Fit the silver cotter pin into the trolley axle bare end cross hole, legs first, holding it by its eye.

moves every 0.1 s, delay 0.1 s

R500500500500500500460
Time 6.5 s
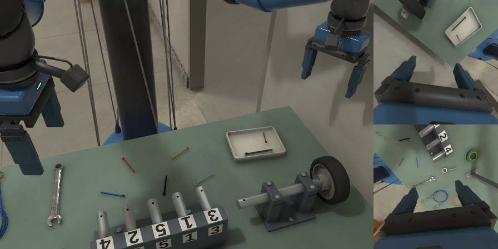C542 R443603348502600499497499400094e419567422 L576620411500600497428502569094e529587472

R503501502500500498460
R509504505501499495460
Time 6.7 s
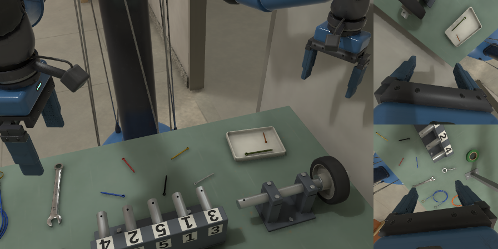C542 R443603348502600499497499400094e419567422 L576620411500600497428502569094e529587472

R519509509502498491500
R530515514502497485500
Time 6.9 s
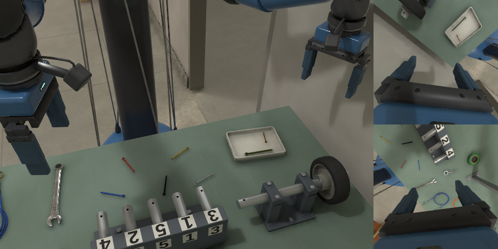C542 R446605350507600500498500400089e419568423 L576620411500600497428502569094e529587472

R539519519502496480460
R544521522503495478460
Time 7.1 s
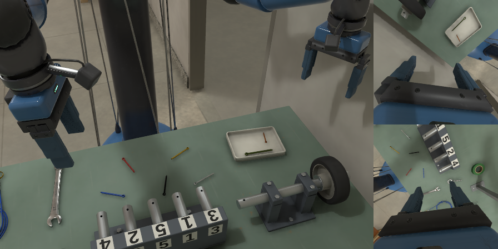C542 R454608353519598502501502400060e419570425 L576620411500600497428502569094e529587472

R547521523503495477469
R547521524502495476500
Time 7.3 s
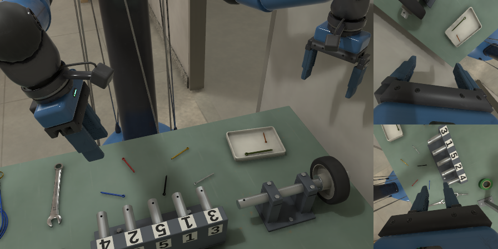C542 R464613358535593505505504400031e418573428 L576620411500600497428502569094e529587472

R546521523502496476500
R546521522501496477500
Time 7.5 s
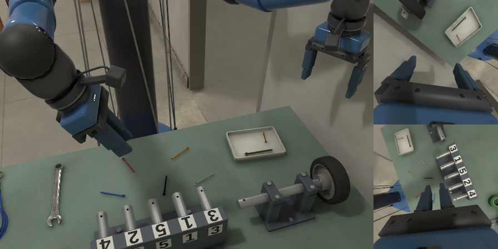C542 R474618363551586508509504401022e418576432 L576620411500600497428502569094e529587472

R546521523501496478500
R545520523501497478500
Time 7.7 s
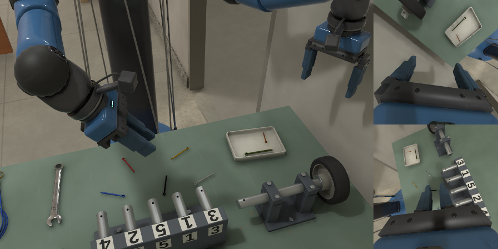C542 R484623368564576511513503401022e418579436 L576620411500600497428502569094e529587472

R542519521500498480500
R537519520500498484500
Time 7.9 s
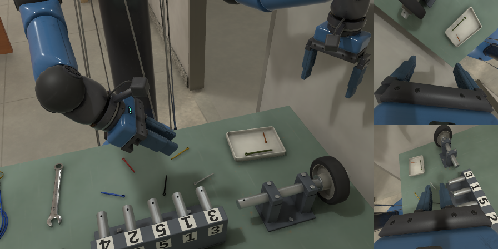C542 R492626372573567513515503401022e419580438 L576620411500600497428502569094e529587472

R528515515500499489500
R518510509500500494500
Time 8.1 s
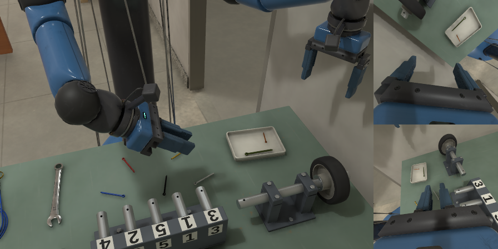C542 R502631377582556515517501402022e420580439 L576620411500600497428502569094e529587472

R509506505
R503502502
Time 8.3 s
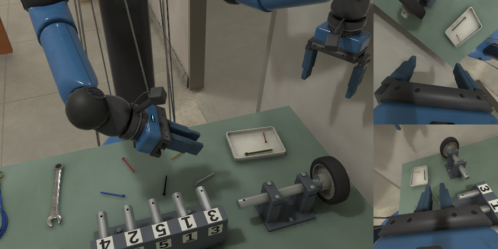C542 R505633379583553515517500402022e422580439 L576620411500600497428502569094e529587472

hold
hold
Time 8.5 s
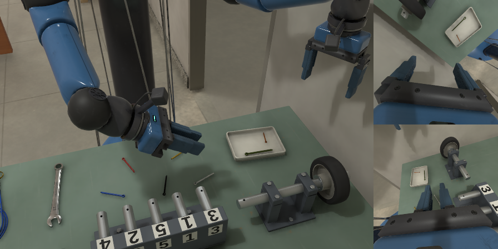C542 R505633379583553515517500401022e422580439 L576620411500600497428502569094e529587472

R500501500
R500505500e500505499 L500505500e500505500
R500512500e500513500 L500513500e500514500
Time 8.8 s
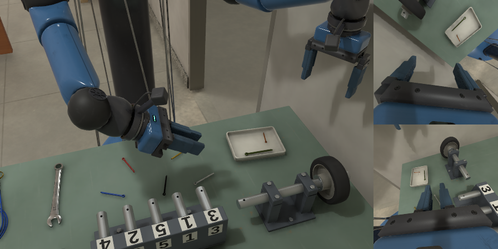C542 R505634379583553515517500401022e422580439 L576620411500600497428502569094e529587472

R500520500e500519500 L500520500e500520501
R500525500e501520498 L500524500e499521501
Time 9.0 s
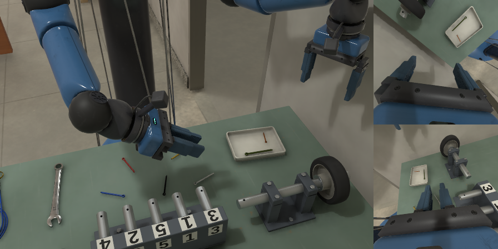C542 R505636379583553515517500402022e422582439 L576623411500600497428502569094e529589472

R500525500e501519498 L500525500e499521501
R500521500e500519499 L500522501e500520501
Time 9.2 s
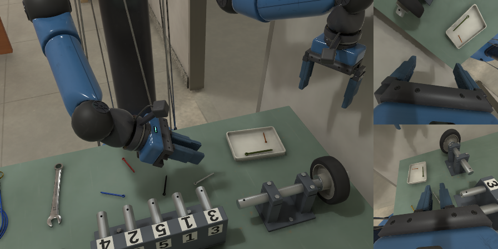C542 R505640379583553515517500402022e422587439 L576627411500600496428502569094e529594472

R500517500e500519500 L500518501e500519500
R500517500e500519500 L500516500e500519500
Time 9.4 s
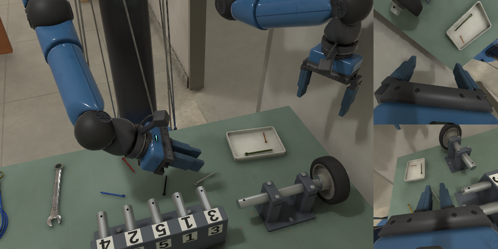C542 R505647379583553515517500402022e422591439 L576634411500600497428502569094e529599473

R500516500e499520501 L500515500e501519499
R500509500e499518502 L499509500e501516499
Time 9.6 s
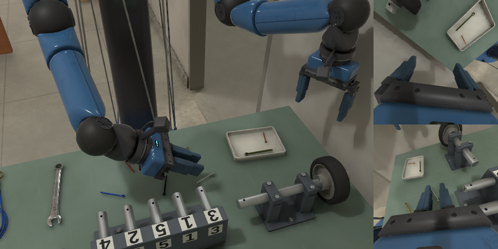C542 R505651379583553515517500402022e422595439 L576638411500600497428502569094e529603472

hold
hold
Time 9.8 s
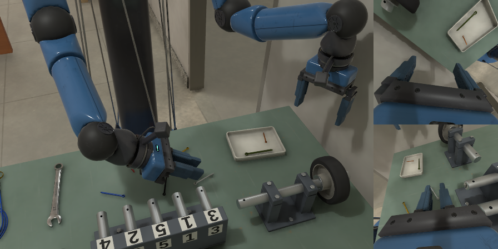C542 R505653379583553515517500401022e422600439 L576640411500600497428502569094e529607472

hold
L500501501
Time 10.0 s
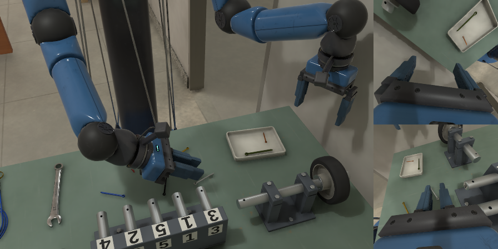C542 R505653379583553515517500401022e422600439 L576640410500600496428503569094e529607472

hold
R500503500
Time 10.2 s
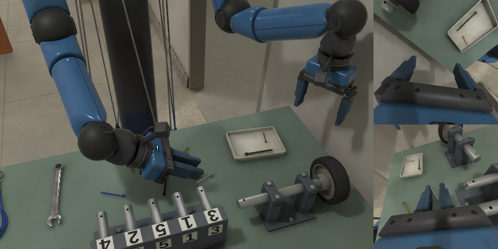C542 R505653379583553515517500401022e422600439 L576640411500600497428502569094e529607472

R500508500
R500513501
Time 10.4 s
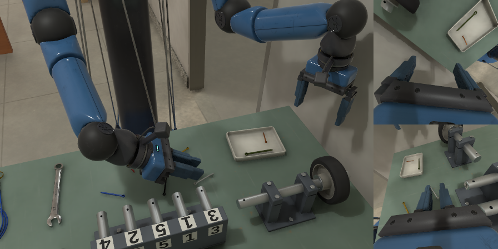C542 R505654379583553515517500401022e422600439 L576640411500600497428502569094e529607472

R500518501
R500518501
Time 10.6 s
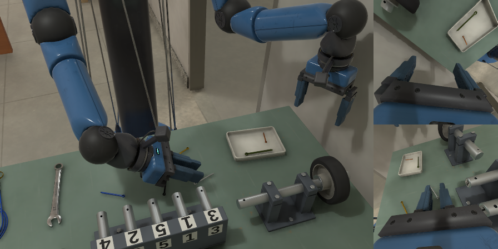C542 R505657379583553515517500401022e423599438 L576640411500600497428502569094e529607472

R500514500
R500509500
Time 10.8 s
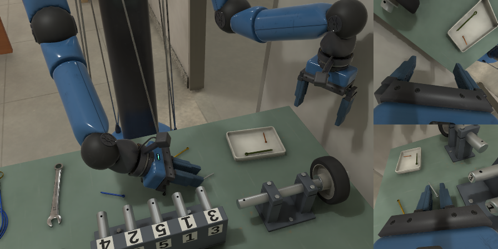C542 R505660379583553515517500402022e424598436 L576640411500600497428502569094e529607472

R499505500
R499503500
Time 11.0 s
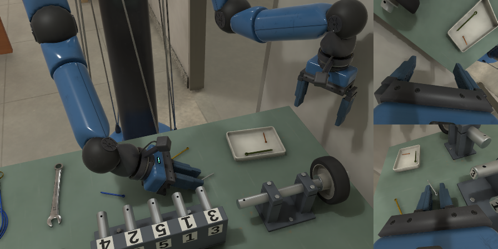C542 R506663379583553515517500401022e424596435 L576640411500600497428502569094e529607472

R499502500500500500500
hold
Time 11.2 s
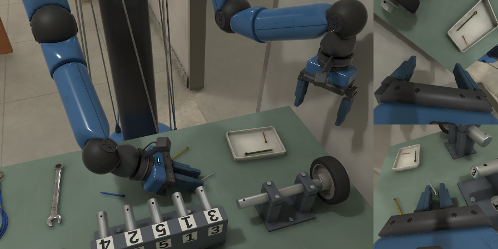C542 R506663379584553515517500402022e425596434 L576640411500600496428502569094e529607472

hold
R500502500500500501478
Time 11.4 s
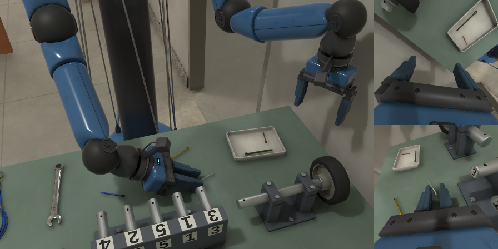C542 R505663379584552515517500402022e425596434 L576640411500600496428502569094e529607472

hold
hold
hold
